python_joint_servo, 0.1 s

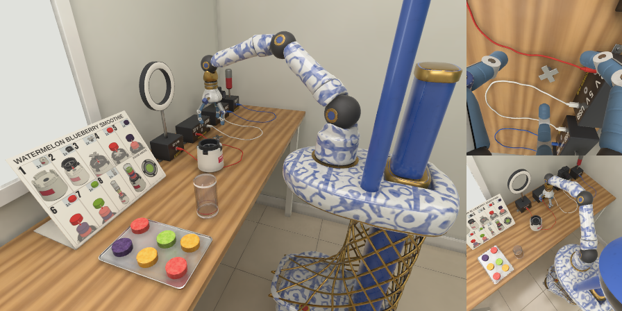R joints 32 51 39 69 -31 71 25, 621 -110 142, -2 0 -100, 95 -32 -2, 98, tips 0 -57 147, 49 28 147, -49 28 147. Torso joints 583. Base. Camera 2 920 585, 40 -79 -47, -90 -44 -3
arm.servo_j([0.555, 0.893, 0.683, 1.197, -0.549, 1.247, 0.440])
arm.gripper.move(0.098)
arm.move_thumb(0.000, -0.057, 0.147)
arm.move_index(0.049, 0.028, 0.147)
arm.move_middle(-0.049, 0.028, 0.147)
torso.move(0.583)
base.move(0.000, 0.000, 0.000)

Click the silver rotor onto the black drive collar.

arm.servo_j([0.571, 1.000, 0.672, 1.080, -0.594, 1.247, 0.242])
arm.gripper.move(0.099)
arm.move_thumb(0.000, -0.058, 0.147)
arm.move_index(0.050, 0.028, 0.147)
arm.move_middle(-0.050, 0.028, 0.147)
